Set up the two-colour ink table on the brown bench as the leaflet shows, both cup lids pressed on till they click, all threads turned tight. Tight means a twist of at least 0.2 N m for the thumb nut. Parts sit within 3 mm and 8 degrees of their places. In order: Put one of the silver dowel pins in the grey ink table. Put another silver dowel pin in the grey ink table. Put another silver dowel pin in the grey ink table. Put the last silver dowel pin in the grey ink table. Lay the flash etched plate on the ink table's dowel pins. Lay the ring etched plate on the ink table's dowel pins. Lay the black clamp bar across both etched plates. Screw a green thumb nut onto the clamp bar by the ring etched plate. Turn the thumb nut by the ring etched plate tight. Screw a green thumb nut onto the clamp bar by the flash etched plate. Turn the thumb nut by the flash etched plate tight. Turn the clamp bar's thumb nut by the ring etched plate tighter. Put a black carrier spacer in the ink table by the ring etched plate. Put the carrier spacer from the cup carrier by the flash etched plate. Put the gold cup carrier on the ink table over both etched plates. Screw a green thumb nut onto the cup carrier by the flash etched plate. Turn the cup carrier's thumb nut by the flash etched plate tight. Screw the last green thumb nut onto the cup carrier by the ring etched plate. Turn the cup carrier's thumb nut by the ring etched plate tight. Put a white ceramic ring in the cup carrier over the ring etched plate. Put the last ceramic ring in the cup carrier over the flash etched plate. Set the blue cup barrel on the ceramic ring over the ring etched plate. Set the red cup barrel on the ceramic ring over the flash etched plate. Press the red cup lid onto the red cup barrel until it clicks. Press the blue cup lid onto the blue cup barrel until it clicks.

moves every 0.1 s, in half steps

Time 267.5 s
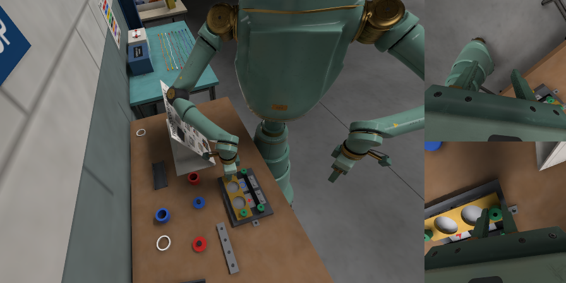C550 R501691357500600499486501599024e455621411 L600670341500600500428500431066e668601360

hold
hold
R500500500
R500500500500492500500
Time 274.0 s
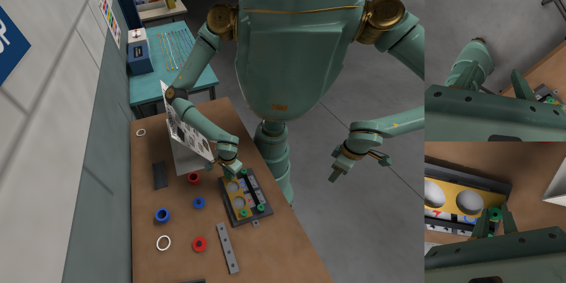C550 R501691357500600499432501573024e455619410 L600670341500600500428500431066e668601360

R500500500500612500500
R500500500500584500500
R500498500500540500500
hold
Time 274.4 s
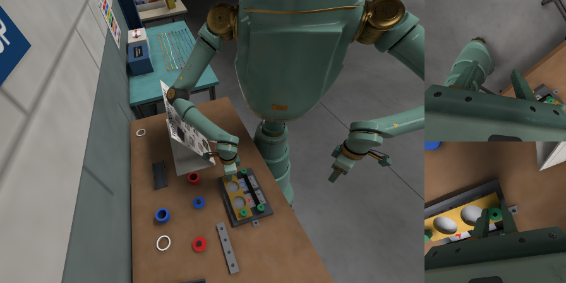C550 R501691357500600499486501599024e455621411 L600670341500600500428500431066e668601360

hold
R500498500500500500513
hold
hold
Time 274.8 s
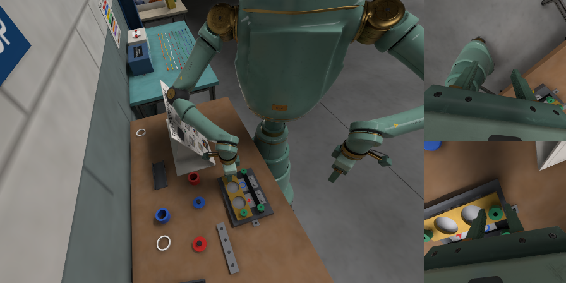C550 R501691356500600499486501599037e455621411 L600670341500600500428500431066e668601360

hold
R501500503500492500500
R501500503500452500500
R500500500500410500500
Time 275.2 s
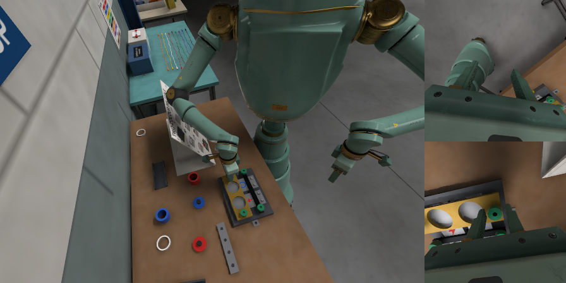C550 R501691357500600499462501592037e455621411 L600670341500600500428500431066e668601360

R500500500500392500500
R500500500500390500500
R500498500500390500500e493484492
R500498500500390500500
